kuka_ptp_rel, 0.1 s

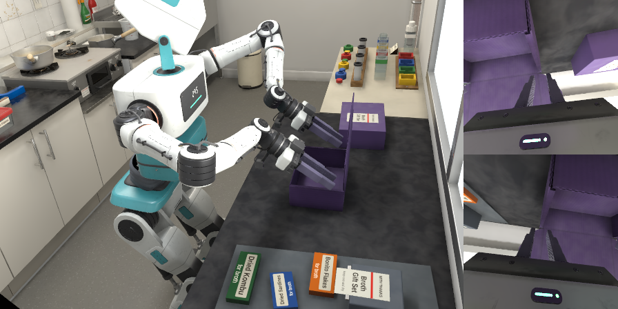R joints 93 36 -102 117 -149 76 -87, 593 -123 106, 82 0 -57, 0 100 0, 30. L joints 112 30 -123 116 37 -66 108, 593 119 108, 82 0 -57, 0 100 0, 30. Torso joints 274. Base. Camera 674 -1188 832, -29 81 -51, 95 29 -8

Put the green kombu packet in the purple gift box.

R: PTP_REL {A1 -0.12, A2 0.03, A3 0.10, A4 -0.03, A5 -0.07, A6 0.01, A7 -0.07}
L: PTP_REL {A1 -0.07, A2 0.03, A3 0.05, A4 -0.03, A5 -0.03, A6 -0.02, A7 -0.05}
SET_torso({t1 1.2})
